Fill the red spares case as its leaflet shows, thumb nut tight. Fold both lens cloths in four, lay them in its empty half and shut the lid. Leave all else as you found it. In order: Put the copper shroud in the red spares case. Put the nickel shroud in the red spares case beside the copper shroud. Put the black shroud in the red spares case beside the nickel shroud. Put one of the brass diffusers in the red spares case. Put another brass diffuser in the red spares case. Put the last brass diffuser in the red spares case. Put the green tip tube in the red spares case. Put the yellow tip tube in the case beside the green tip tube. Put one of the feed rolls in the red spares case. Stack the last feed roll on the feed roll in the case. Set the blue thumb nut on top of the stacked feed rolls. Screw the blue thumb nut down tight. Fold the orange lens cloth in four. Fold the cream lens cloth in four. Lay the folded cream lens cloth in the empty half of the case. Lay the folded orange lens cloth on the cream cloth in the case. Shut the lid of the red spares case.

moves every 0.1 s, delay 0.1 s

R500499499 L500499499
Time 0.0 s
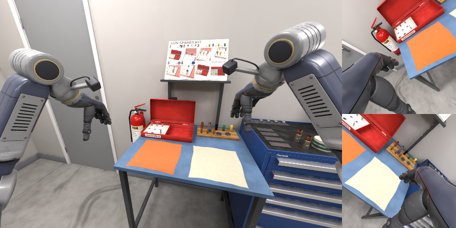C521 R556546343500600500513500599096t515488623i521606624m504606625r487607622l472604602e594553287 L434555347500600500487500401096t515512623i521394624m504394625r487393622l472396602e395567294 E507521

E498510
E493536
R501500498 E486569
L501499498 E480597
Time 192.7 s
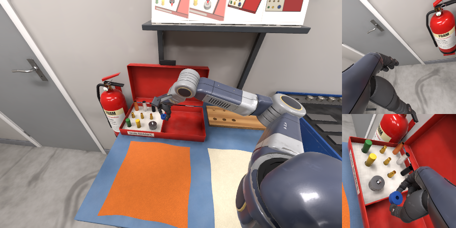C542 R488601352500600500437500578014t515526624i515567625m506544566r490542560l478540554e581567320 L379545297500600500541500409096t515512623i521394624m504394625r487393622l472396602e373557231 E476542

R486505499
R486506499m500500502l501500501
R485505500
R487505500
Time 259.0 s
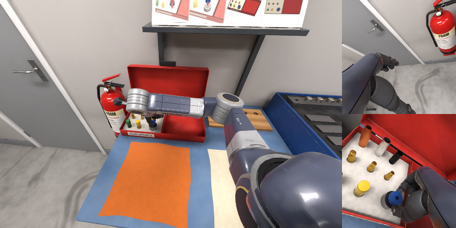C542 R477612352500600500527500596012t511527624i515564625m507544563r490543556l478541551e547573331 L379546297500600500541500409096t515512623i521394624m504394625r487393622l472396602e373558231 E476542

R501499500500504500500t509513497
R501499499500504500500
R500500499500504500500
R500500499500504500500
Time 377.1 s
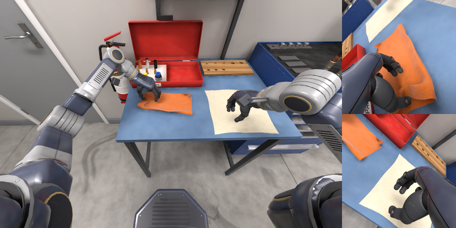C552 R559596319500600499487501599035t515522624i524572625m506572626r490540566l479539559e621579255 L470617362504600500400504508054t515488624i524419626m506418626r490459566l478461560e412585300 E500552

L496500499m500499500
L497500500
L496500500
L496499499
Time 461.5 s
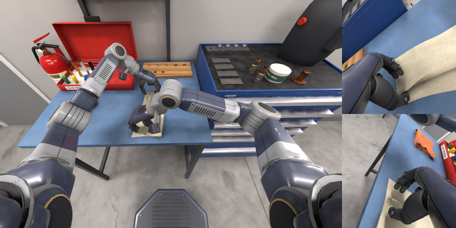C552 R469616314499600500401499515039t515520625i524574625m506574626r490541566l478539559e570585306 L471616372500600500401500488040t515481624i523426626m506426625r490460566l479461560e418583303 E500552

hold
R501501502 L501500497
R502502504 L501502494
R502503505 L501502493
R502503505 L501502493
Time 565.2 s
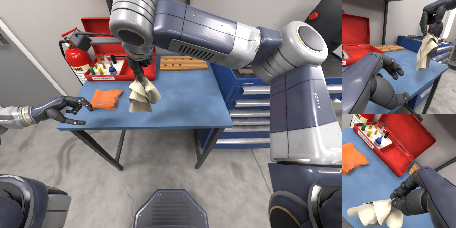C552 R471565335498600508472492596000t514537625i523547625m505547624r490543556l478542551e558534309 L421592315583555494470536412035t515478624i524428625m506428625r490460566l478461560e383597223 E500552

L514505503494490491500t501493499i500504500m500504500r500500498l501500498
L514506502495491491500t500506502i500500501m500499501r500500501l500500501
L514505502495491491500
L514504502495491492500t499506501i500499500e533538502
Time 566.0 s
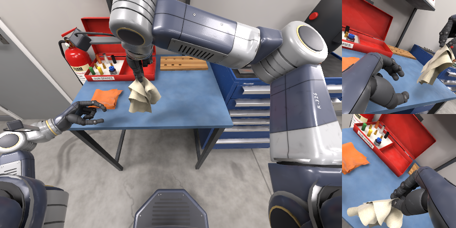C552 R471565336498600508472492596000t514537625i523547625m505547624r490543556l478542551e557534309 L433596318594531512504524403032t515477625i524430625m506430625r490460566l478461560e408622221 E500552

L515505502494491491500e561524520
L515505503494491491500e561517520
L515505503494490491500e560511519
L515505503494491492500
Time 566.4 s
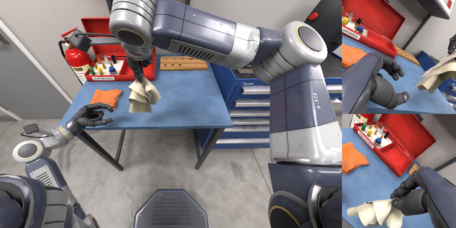C552 R471566335498600508472492596000t514537625i523547625m505547624r490543556l478542551e557534309 L439599321595518525523512403032t515477625i524430625m506430625r490460566l478461560e442634232 E500552

L514505502495491492500
L511503501496493493500e542496512
L506501500
hold
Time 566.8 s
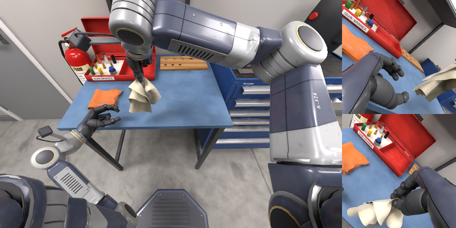C552 R471565335498600508472492596000t514537625i523547625m505547624r490543556l478542551e557534309 L444600322593509535535503406032t515477625i524430625m506430625r490460566l478461560e459633237 E500552

hold
hold
hold
hold
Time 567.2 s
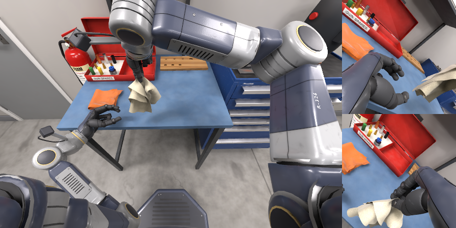C552 R471565335498600508472492596000t514537625i523547625m505547624r490543556l478542551e557534309 L444600322593510535535502406032t515477625i524430625m506430625r490460566l478461560e460633237 E500552

hold
hold
hold
hold
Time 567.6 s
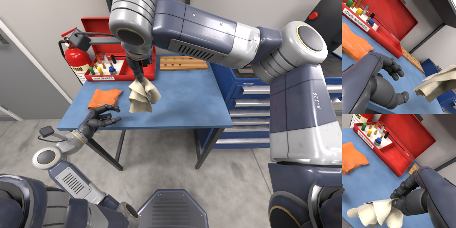C552 R471565335498600508472492596000t514537625i523547625m505547624r490543556l478542551e557534309 L444600322593510535535502406032t515477625i524430625m506430625r490460566l478461560e459633237 E500552

hold
hold
hold
hold
hold
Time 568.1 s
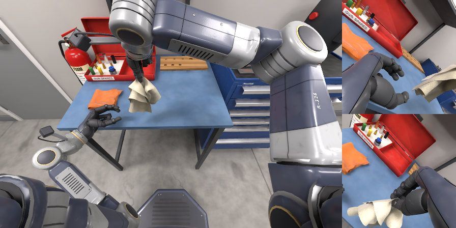C552 R471565335498600508472492596000t514537625i523547625m505547624r490543556l478542551e557534309 L444600322593510535535502406032t515477625i524430625m506430625r490460566l478461560e459633237 E500552

hold
L506500499501495498500t500496500i500502500m500503500
L512501498501491497500t501495499i500501500m500502500e548487505
L515502498501489496500t501487497i500505499m500505498r500500498l501500498e551482499
L515502498501489496500t500497500i500501500m500501500r499500500l501500500e547480493
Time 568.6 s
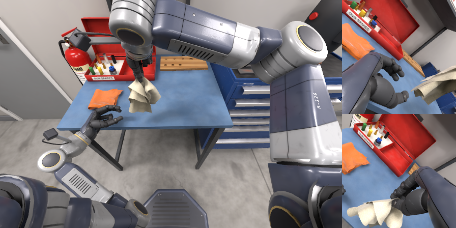C552 R471565335498600508472492596000t514537625i523547625m505547624r490543556l478542551e557534309 L446600322591507542541502409028t515474624i524431625m506432625r490460566l478461560e470630239 E500552

L513502498501489496500t500492498i500504499m500504499r500500499l500500499e543477489
L512502499501490496500t500505501i500500501m500500501r500500501l500500501e536477486
L510502500500494498500e522485489
L507501502
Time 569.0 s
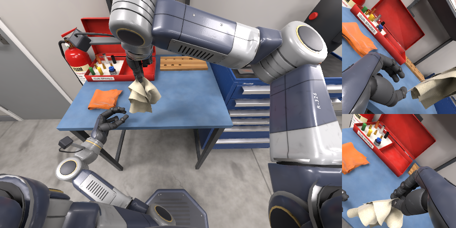C552 R471565335498600508472492596000t514537625i523547625m505547624r490543556l478542551e557534309 L452601323583500556556501417017t515467623i524434625m506435624r490460565l479461559e489621235 E500552

L505499503m500499500
L505499503
L506499503
L506499503
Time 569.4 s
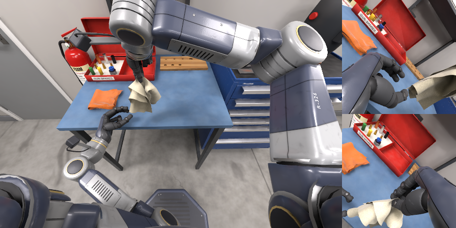C552 R471565336498600508472492596000t514537625i523547625m505547624r490543556l478542551e557534309 L455601324582501557557500418024t515472624i524433626m506434625r490460566l479461560e492619233 E500552

L506499503
L506499503
L505499503
L505500502
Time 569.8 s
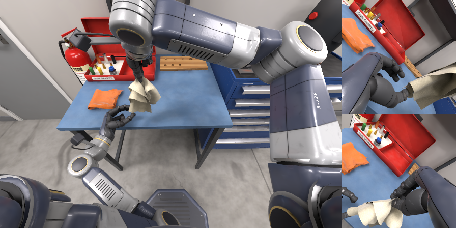C552 R471565335498600508472492596000t514537625i523547625m505547624r490543556l478542551e557534309 L457601326582501557557500418024t515472624i524433626m506434625r490460566l479461560e492618232 E500552

L506500502
L506499503
hold
hold
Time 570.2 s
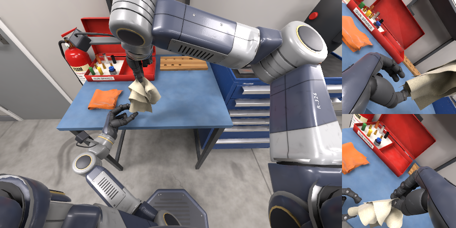C552 R471565335498600508472492596000t514537625i523547625m505547624r490543556l478542551e557534309 L459601328582501557557500418024t515472624i524433626m506434625r490460566l479461560e493617231 E500552

hold
hold
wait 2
L499500499
hold
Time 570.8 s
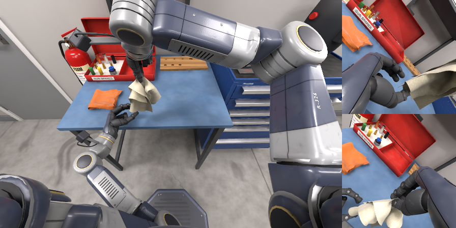C552 R471565335498600508472492596000t514537625i523547625m505547624r490543556l478542551e557534309 L459601328582501557557500418024t515472624i524433626m506434625r490460566l479461560e493617231 E500552

hold
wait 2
Lt500496500i500506499m500504500
hold
Li500506500m500504500
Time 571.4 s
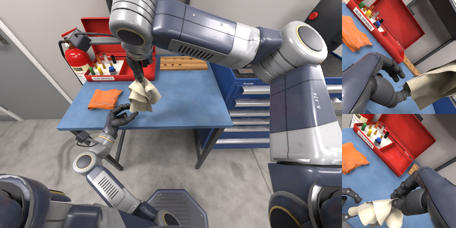C552 R471565335498600508472492596000t514537625i523547625m505547624r490543556l478542551e557534309 L459601328582501557557500418018t515470624i524438625m506437625r490460566l479461560e493618231 E500552

Lt500497500i500504500m500505500
Lt500497500i500504500
Li500505500m500505500
Lt499497500i500504500m500505500
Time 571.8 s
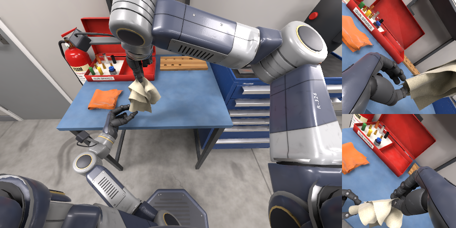C552 R471565335498600508472492596000t514537625i523547625m505547624r490543556l478542551e557534309 L459601328582501557557500418010t516467624i524442625m506441625r490460566l479461560e493618231 E500552

Lt499497500i500505500m500505500
Lt500497500i500505500m500505500
Lt500496500i500505500m500505500
Lt500496500i500505499m500505500
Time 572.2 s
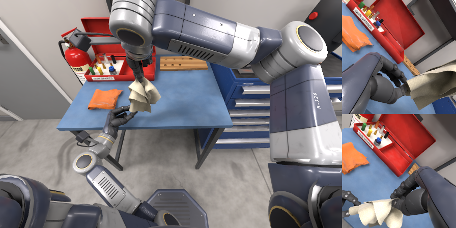C552 R471565335498600508472492596000t514537625i523547625m505547624r490543556l478542551e557534309 L459601328582501557557500418001t515463624i524448626m506447625r490460566l479461560e493618231 E500552

Lt500496500i500505499m500505500
Lt500496500m500504500
Lt500495500
Lt500494500
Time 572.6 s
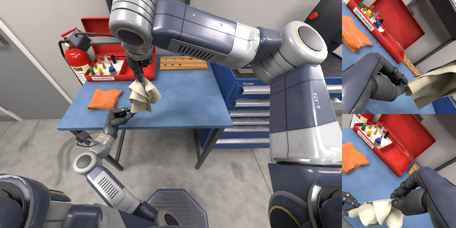C552 R471565335498600508472492596000t514537625i523547625m505547624r490543556l478542551e557534309 L459601328582501557557500418000t515461625i524452625m506452626r490460566l479461560e493618231 E500552

Lt500493499
Lt500492499
Lt501487495i498506498m499507496r500500499l500500499
Lt503477490i496511495m498512493r500500497l500500497
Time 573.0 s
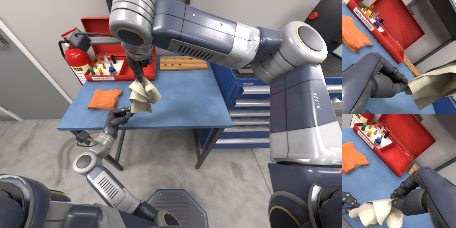C552 R471565335498600508472492596000t514537625i523547625m505547624r490543556l478542551e557534309 L459601328582501557557500418000t515458626i525452625m506451627r490460566l479461560e493618231 E500552

Lt504468485i494514493m498516490l501500497
Lr500500497
Li493511494r500500497l501499498
Li494513494l501500498
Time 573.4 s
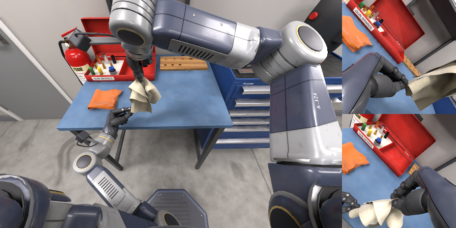C552 R471565335498600508472492596000t514537625i523547625m505547624r490543556l478542551e557534309 L459601328582501557557500418000t515454624i525453625m506452626r490460562l479461557e493618231 E500552

Lr500500497l500500498
Li493512494l500500498
Li495515493r500499497l500500498
Lt504473487l500499498
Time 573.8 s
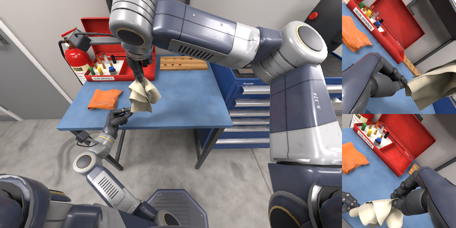C552 R471565335498600508472492596000t514537625i523547625m505547624r490543556l478542551e557534309 L459601328582501557557500418000t515453624i525453624m506452626r490460559l479460554e493618231 E500552

Li494512494r500499498l500499498
hold
Lr499499499l500499499
hold
Lr500499499l500499499
L498499497r500499499
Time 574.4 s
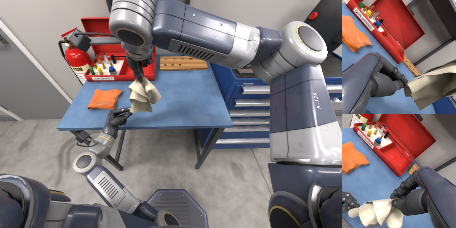C552 R471565335498600508472492596000t514537625i523547625m505547624r490543556l478542551e557534309 L459601328582501557557500418000t515452624i524453624m506452626r490458557l478458551e493618231 E500552

L495499495
L494499494
L493498495r500499500
L493498495
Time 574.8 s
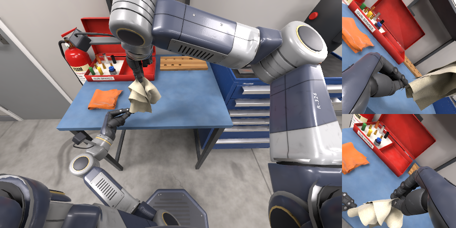C552 R471565335498600508472492596000t514537625i523547625m505547624r490543556l478542551e557534309 L457601326582501557557500418000t515452624i524453624m506452626r490457556l478458551e492618232 E500552

L494499494
L496499495t500504501i499499501m500499500
Lt500505501i499496501m500497500r500502504l501502504
Lm500498499r500502506l501502506
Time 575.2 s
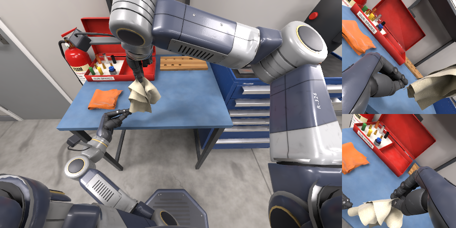C552 R471565335498600508472492596000t514537625i523547625m505547624r490543556l478542551e557534309 L455601325582501557557500418000t515454624i525452625m506450627r490457556l478458551e491619232 E500552

Lt500503499i500498500m500499499r500502507l501502506
Lt501502499r500501505l500501504
Lt501501499
Lt501499500m499501500r500500501
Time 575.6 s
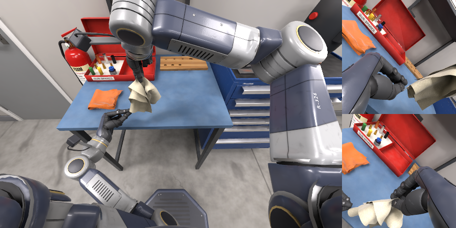C552 R471565335498600508472492596000t514537625i523547625m505547624r490543556l478542551e557534309 L455601325582501557557500418000t514456623i523453625m506449625r490460564l479461558e491619232 E500552

Lt501498499r500500499l500500499
Li502497501r500500498
Lt500504501i503492503m499502498
Lt499519504i503472505m500509486
Lt497535504i498455502m499511468r500500501
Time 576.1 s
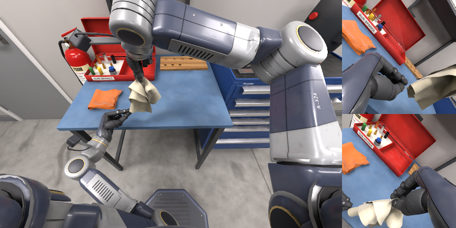C552 R471565335498600508472492596000t514537625i523547625m505547624r490543556l478542551e557534309 L455601325582501557557500418000t514456623i525451625m504450625r490460563l478461557e491619232 E500552

Lt496549499i493453497m499505459r500500502l501500502
Lt501536497i491469494m500497469
Lt502524496m501495485r500500502
Lt502512497i496493497m501497493r500500502l500500501
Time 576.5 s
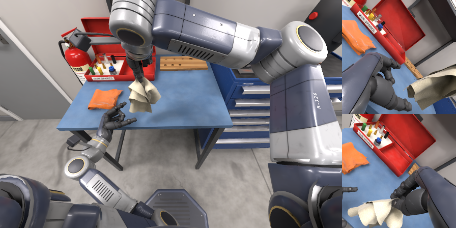C552 R471565335498600508472492596000t514537625i523547625m505547624r490543556l478542551e557534309 L455601325582501557557500418057t512502625i520400626m504459582r490460564l479461558e491619232 E500552

Lt501506499
Lm501500498
Lt501500500m501500499
Lt501492502i499507501
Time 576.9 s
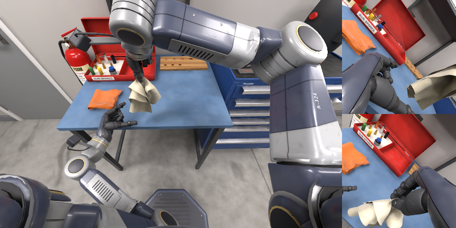C552 R471565335498600508472492596000t514537625i523547625m505547624r490543556l478542551e557534309 L455601325582501557557500418072t514514622i516398625m505456575r490460566l479461559e491619232 E500552

Lt501485502i499512500m501501499
Lt500485502
hold
Lt500496499i500508499
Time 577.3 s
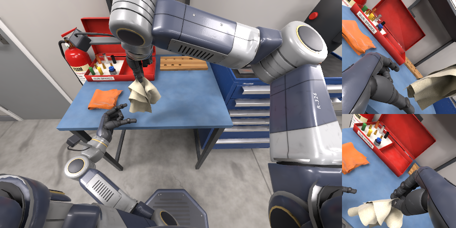C552 R471565335498600508472492596000t514537625i523547625m505547624r490543556l478542551e557534309 L455601325582501557557500418049t515498627i515411626m506457574r490460566l479461559e491619232 E500552

Lt500498498i500513500
Lt500493499i500513500
Lt500490499i500512500
Lt500489500i500512500
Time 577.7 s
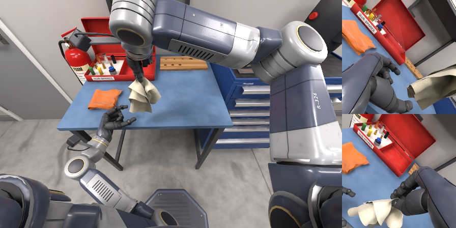C552 R471565335498600508472492596000t514537625i523547625m505547624r490543556l478542551e557534309 L455601325582501557557500418039t515494625i515422625m506457574r490460566l479461559e491619232 E500552

Lt500489500i500504500
Lt500490500i500505500
Lt500490500
Lt500499500
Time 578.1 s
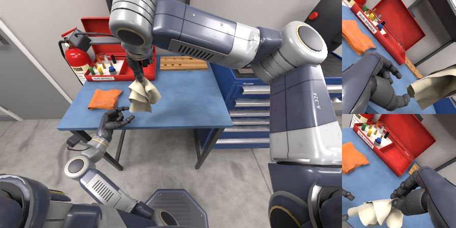C552 R471565335498600508472492596000t514537625i523547625m505547624r490543556l478542551e557534309 L455601325582501557557500418022t515481624i515431625m506457574r490460566l479461559e491619232 E500552

Lt501491498i501513497m500500498r500500498l500500499
Lt500496500i499500500m500499500r499500500l500500501
Lt501491498i501506498m500500499r500500499l500500499
Lt499502501i499494501m500500501r500500501l500500501
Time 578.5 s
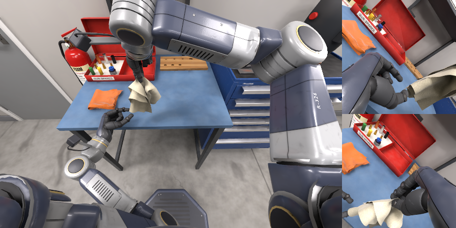C552 R471565335498600508472492596000t514537625i523547625m505547624r490543556l478542551e557534309 L455601325582501557557500418009t515472623i516440624m507457573r490460565l479461559e491619232 E500552

Lt500502501
hold
hold
L502499501
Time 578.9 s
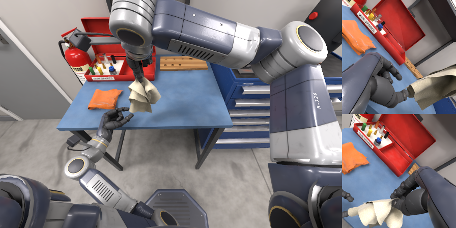C552 R471565335498600508472492596000t514537625i523547625m505547624r490543556l478542551e557534309 L455601325582501557557500418012t515473624i515435625m507457574r490460566l478461560e491619232 E500552

L504499502
L505499502
L505498502
L505498503e505497502
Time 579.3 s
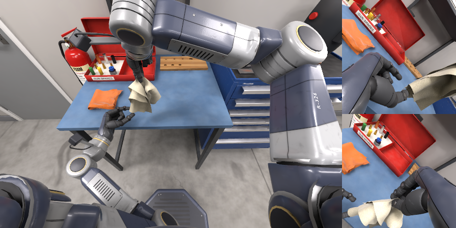C552 R471565335498600508472492596000t514537625i523547625m505547624r490543556l478542551e557534309 L456600326582500557557500418013t515473625i515434625m507457574r490460566l478461560e492619232 E500552

L506498503e505496501
L505499502e503497499
L505499502e502499499
L503499501e502500499
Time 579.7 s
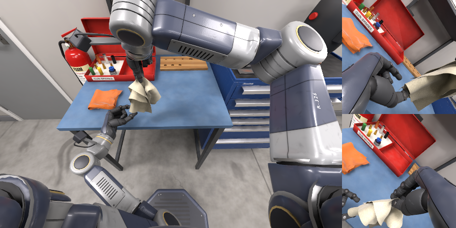C552 R471566335498600508472492596000t514537625i523547625m505547624r490543556l478542551e557534309 L459600327582501557557500418013t515473625i515434625m507457574r490460566l478461560e493618232 E500552

Le501500499
hold
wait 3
Lt500493500i500503501
hold
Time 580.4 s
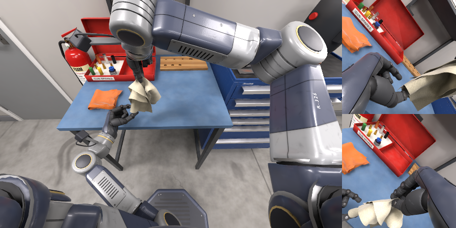C552 R471565335498600508472492596000t514537625i523547625m505547624r490543556l478542551e557534309 L459600328582501557557500418013t515473625i515434625m507457574r490460566l478461560e493617232 E500552

Li501505500
Lt500495500i501507500
Lt500495500i501507500
Lt499495500i500506500
